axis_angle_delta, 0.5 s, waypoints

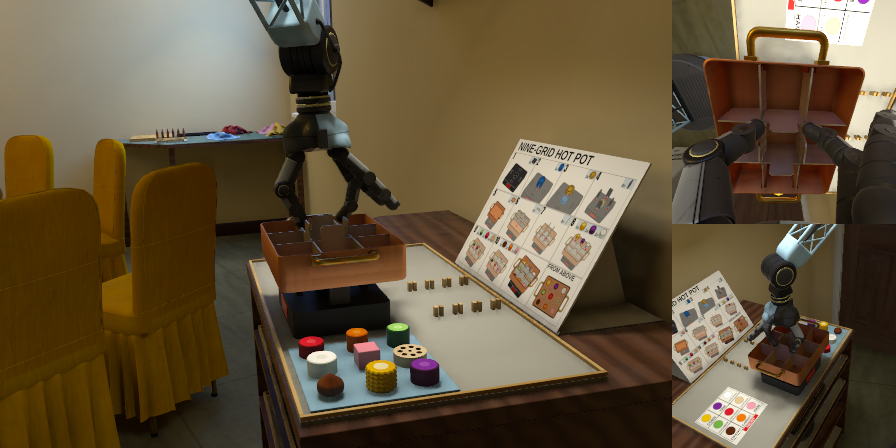R 707 39 181, 2 -1 -100, 98 -21 3, 50, tips 0 -38 176, 30 119 162, 0 36 178, -30 122 159. Camera 254 -1009 424, 40 89 -23, 90 -42 -4

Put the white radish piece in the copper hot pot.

position: -0.1 0.0 2.5; gripper: 5.1; thumb: 0.0 0.0 0.0; index: 0.0 0.5 -0.4; middle: 0.0 0.0 0.0; ring: 0.0 0.2 -0.2
